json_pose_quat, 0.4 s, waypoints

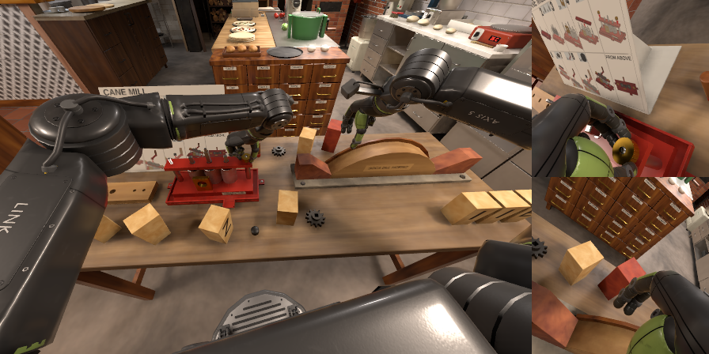R 457 -358 1005, 0 0 -100, 97 -26 0, 56, tips 15 11 124, 24 83 126, 6 82 125, -10 40 66, -21 39 59. L 516 -57 934, 0 -1 -100, -71 -70 1, 23, tips 15 -30 124, 24 -68 125, 6 -67 125, -10 -40 65, -21 -39 59. Base. Camera 98 -21 1317, 64 -15 -76, -23 -97 0
{"right": {"position": [0.457, -0.358, 1.005], "rotation": [0.001, -0.793, -0.609, -0.001], "gripper": 0.056, "thumb": [0.015, 0.011, 0.124], "index": [0.024, 0.083, 0.126], "middle": [0.006, 0.082, 0.125], "ring": [-0.010, 0.040, 0.066], "little": [-0.021, 0.039, 0.059]}, "left": {"position": [0.516, -0.057, 0.934], "rotation": [0.004, 0.922, -0.387, 0.000], "gripper": 0.023, "thumb": [0.015, -0.030, 0.124], "index": [0.024, -0.068, 0.125], "middle": [0.006, -0.067, 0.125], "ring": [-0.010, -0.040, 0.065], "little": [-0.021, -0.039, 0.059]}, "base": [0.000, 0.000, 0.000]}

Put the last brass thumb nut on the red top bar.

{"right": {"position": [0.456, -0.358, 1.005], "rotation": [0.005, -0.790, -0.613, -0.001], "middle": [0.006, 0.083, 0.125], "little": [-0.022, 0.039, 0.059]}, "left": {"gripper": 0.005, "thumb": [0.021, -0.070, 0.104], "index": [0.021, -0.044, 0.117], "middle": [0.006, -0.046, 0.116], "ring": [-0.010, -0.040, 0.061], "little": [-0.021, -0.040, 0.054]}}
